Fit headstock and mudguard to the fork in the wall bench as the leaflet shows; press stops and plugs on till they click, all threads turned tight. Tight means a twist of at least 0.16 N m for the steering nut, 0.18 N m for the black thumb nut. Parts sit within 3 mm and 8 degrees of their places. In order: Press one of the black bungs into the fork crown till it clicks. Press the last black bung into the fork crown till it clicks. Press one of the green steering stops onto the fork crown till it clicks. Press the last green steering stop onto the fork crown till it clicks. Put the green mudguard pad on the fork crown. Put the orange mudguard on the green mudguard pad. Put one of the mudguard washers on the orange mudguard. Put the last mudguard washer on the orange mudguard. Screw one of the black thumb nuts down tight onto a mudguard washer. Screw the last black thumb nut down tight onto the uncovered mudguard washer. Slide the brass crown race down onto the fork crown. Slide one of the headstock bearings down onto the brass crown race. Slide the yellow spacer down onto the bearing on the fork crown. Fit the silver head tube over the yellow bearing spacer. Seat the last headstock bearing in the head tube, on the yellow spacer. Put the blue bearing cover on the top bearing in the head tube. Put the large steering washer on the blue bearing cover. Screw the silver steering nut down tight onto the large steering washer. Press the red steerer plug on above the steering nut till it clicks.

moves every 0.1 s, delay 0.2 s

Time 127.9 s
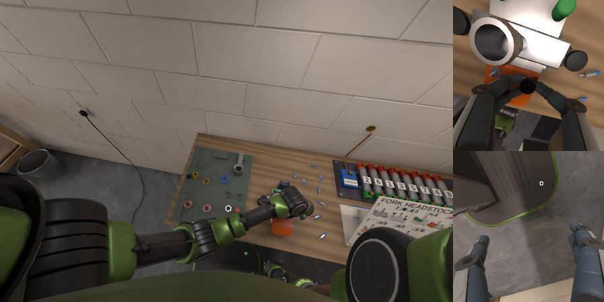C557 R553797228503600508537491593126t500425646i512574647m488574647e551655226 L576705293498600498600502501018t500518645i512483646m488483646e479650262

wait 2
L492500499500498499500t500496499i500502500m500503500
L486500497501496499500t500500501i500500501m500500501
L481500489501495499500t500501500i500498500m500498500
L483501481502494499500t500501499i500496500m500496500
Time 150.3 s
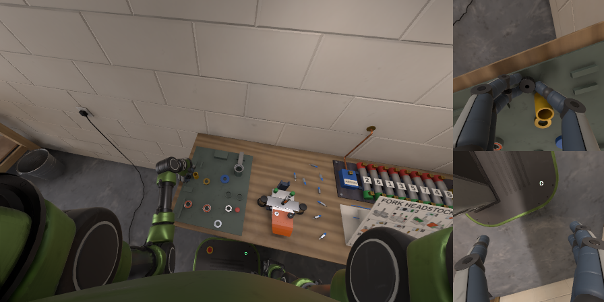C557 R554797228503600508537491593126t500425646i512574647m488574647e552655226 L450720347500600499560500580018t500518646i512481647m488484647e448657248

L500476499t500493498i500508498
L502464498500501500500
L511455494500505500500
L524452488500511500500
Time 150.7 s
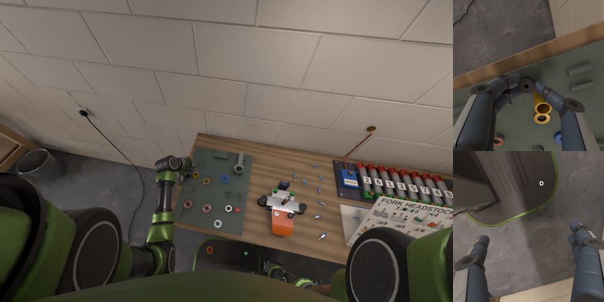C557 R554797228503600508537491593126t500425646i512574647m488574647e552655226 L450716348500600500560500580018t500517646i512480647m488484646e448657248

L539458481500515500500
L552466475500518500500t500492497i500509497m500505498
L560475471500518500500t500491497m500506498
L564481469500518500500t500490496i500510497
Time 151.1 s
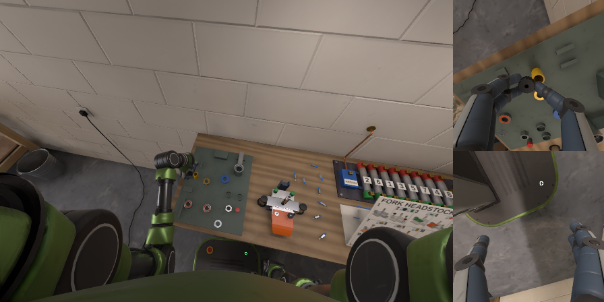C557 R554797228503600508537491593126t500425646i512574647m488574647e552655226 L455704345500600500566500575018t500517646i512480647m488484646e448657246

L565485468500518500500
L566488468500519500500
L566490468500519500500t500491497m500506498
L567492468500519500500
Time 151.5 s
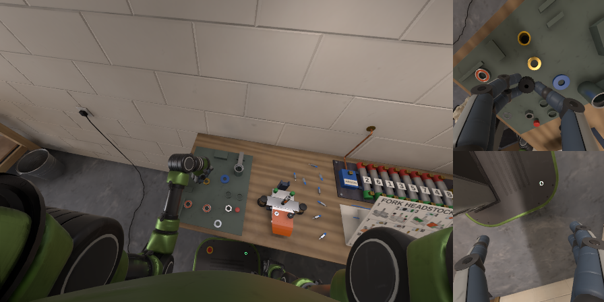C557 R554797228503600508537491593126t500425646i512574647m488574647e551655226 L474697337499600500579501561017t500516645i512481647m488484646e447656242

L567493468499518500500
L567494469499518499500
L567495469499518499500
L567496468500519499500
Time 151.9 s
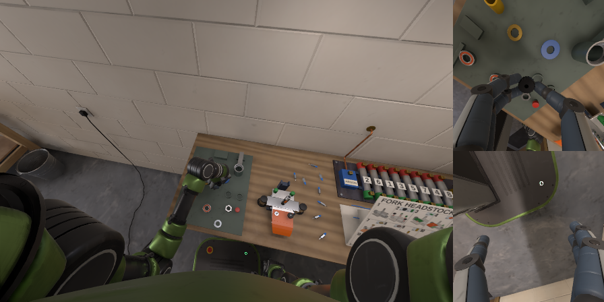C557 R554797229503600508537491593126t500425646i512574647m488574647e552655226 L496694326498600501591502542017t500516645i512480647m488484646e445656242

L568497468500519499500
L568498468500519500500
L568498469500519500500
L568500468500518500500
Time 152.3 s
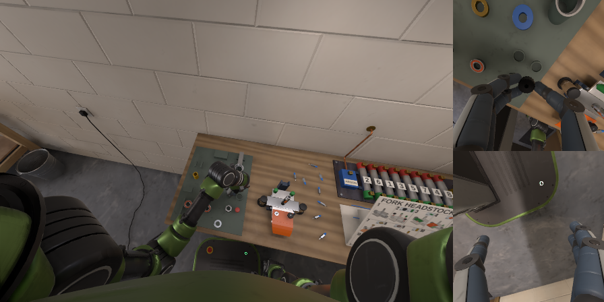C557 R554797228503600508537491593126t500425646i512574647m488574647e551655226 L517693317498600501597502523017t500516645i512480647m488484646e446657247

L567501468499518499500
L567502468499518499500
L567504468499519499500
L565506469500518500500
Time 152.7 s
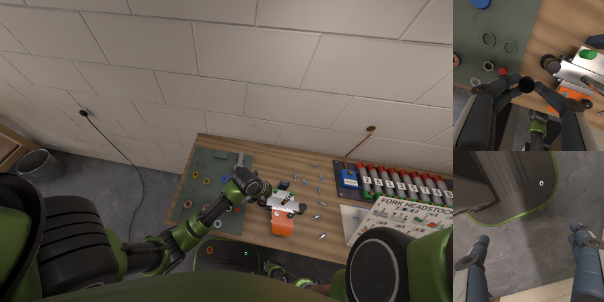C557 R553797228503600508537491593126t500425646i512574647m488574647e551655226 L537693307498600501600502504017t500516645i512480647m488484646e453656253

L557510472500516500500
L545513478500513499500
L528515485500509499500
L514514492
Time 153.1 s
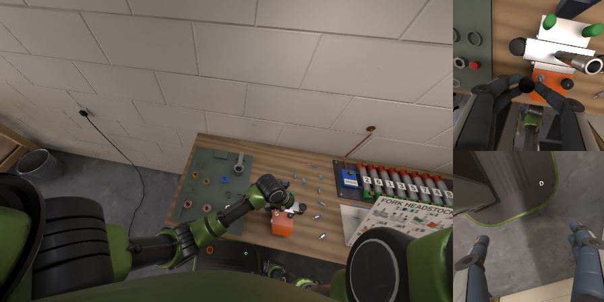C557 R553797228503600508537491593126t500425646i512574647m488574647e551655226 L556695298497600502599503486017t500516645i512480647m488484646e465655259

L505511497
L501508499
hold
hold
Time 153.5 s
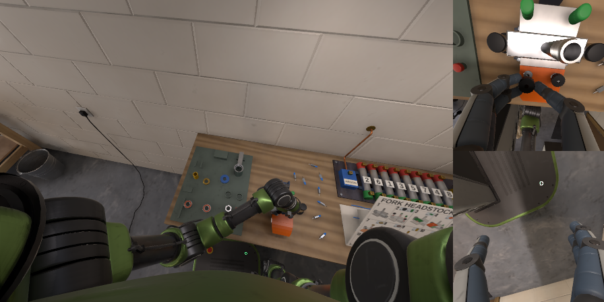C557 R553797228503600508537491593126t500425646i512574647m488574647e551655226 L562699296498600502598502480017t500516645i512480647m488484646e469654260

hold
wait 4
L498500499
hold
hold
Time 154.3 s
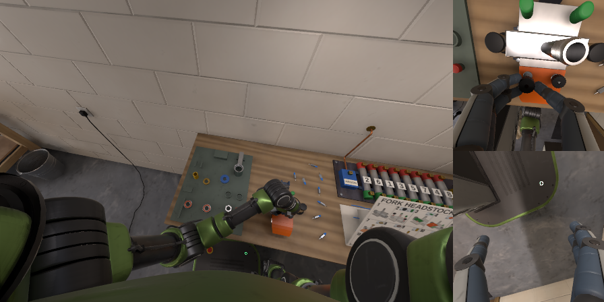C557 R553797228503600508537491593126t500425646i512574647m488574647e551655226 L562700296498600502598502480017t500516645i512480647m488484646e469654260

L499499500
Li500511496
hold
hold
L500502499499500500500
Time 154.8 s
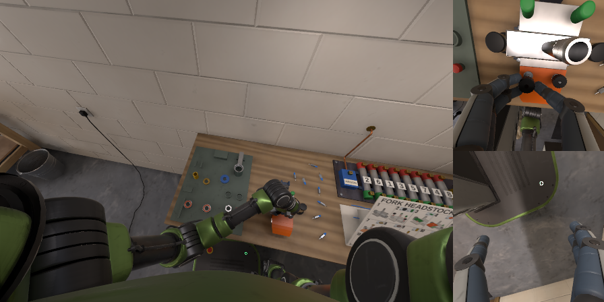C557 R553797228503600508537491593126t500425646i512574647m488574647e551655226 L562700296498600502598502480017t500516645i512481647m488484646e469654260

L500504499498500500500
L500506499
L500507499
L500505499499500500500
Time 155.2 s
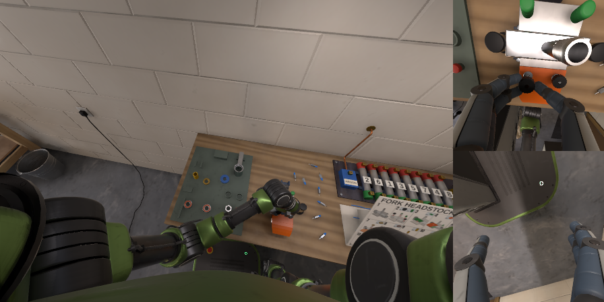C557 R553797228503600508537491593126t500425646i512574647m488574647e551655226 L562701296498600501598502480017t500516646i512481647m488484646e469654260

hold
L499501500
hold
hold
